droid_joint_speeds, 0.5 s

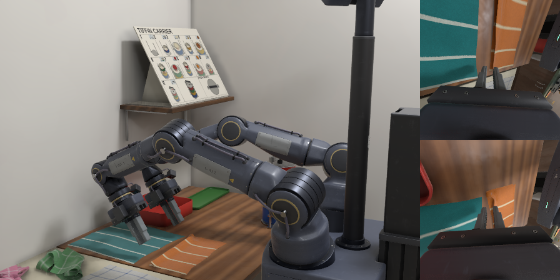R joints -16 81 -11 34 1 104 107, 537 -43 59, -58 1 -82, -82 1 58, 14. L joints -5 73 -2 44 -13 100 -78, 535 145 60, -57 1 -82, -82 1 57, 14. Torso joints 516. Base. Camera -327 1354 625, 46 -87 -18, -88 -47 1

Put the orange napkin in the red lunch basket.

[-0.10, -0.19, 0.03, 0.34, -0.08, -0.25, -0.23, 0.81, 0.00, -0.07, -0.01, 0.08, -0.02, -0.08, -0.01, 0.82, 0.000, 0.000, 0.000, 0.000]
